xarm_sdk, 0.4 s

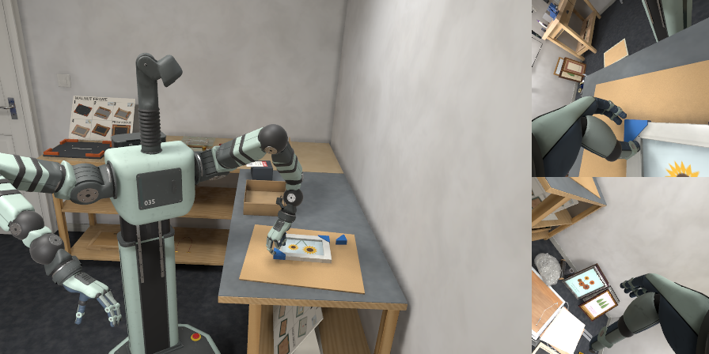R 481 -263 158, 35 -5 -94, 59 78 18, 81, tips 13 -10 103, 18 89 104, 3 90 105, -11 90 102. L 270 380 51, -4 27 -96, -16 95 28, 39, tips 12 -14 104, 20 -66 105, 5 -65 105, -9 -34 53. Base. Camera 1278 -325 831, -78 49 -38, 51 86 5
right.set_servo_cartesian([480.9, -262.6, 158.5, 169.1, 17.7, 139.5])
right.set_gripper_position(850)
right.move_thumb(12.5, -10.4, 103.3)
right.move_index(17.7, 89.0, 104.3)
right.move_middle(3.3, 89.6, 105.3)
right.move_ring(-10.5, 89.9, 102.2)
left.set_servo_cartesian([269.9, 380.4, 50.8, 163.9, 0.2, -170.3])
left.set_gripper_position(413)
left.move_thumb(12.2, -13.8, 104.4)
left.move_index(20.1, -66.0, 105.4)
left.move_middle(5.5, -65.3, 105.3)
left.move_ring(-8.8, -33.9, 53.1)
base.move(0.0, 0.0, 0.0)

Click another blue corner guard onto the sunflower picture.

right.set_servo_cartesian([480.9, -262.0, 158.7, 169.2, 17.7, 139.6])
left.set_servo_cartesian([268.3, 395.9, 46.5, 163.9, 0.2, -170.3])
left.set_gripper_position(423)
left.move_thumb(12.4, -13.7, 104.4)
left.move_index(20.0, -65.8, 105.4)
left.move_middle(5.5, -64.9, 105.3)
left.move_ring(-8.8, -33.9, 54.3)
